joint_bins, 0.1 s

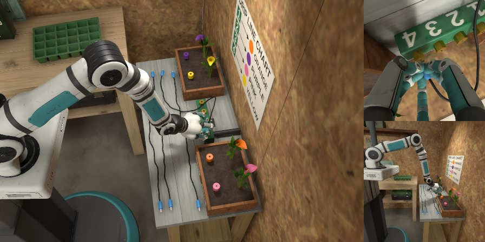R joints -25 62 103 -4 -32 -1, 654 283 98, 65 34 -68, 58 35 73, 13, tips 0 -13 142, 9 -4 141, 13 8 143, -13 9 143, -9 -3 141. Torso joints 871. Base. Camera 573 -483 1342, -1 54 -84, 100 0 -2

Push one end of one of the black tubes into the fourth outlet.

128 129 128 128 127 128 0 128 128 128 128 128 128 128 128 128 128 128 128 128 128 128 128 128 128 128
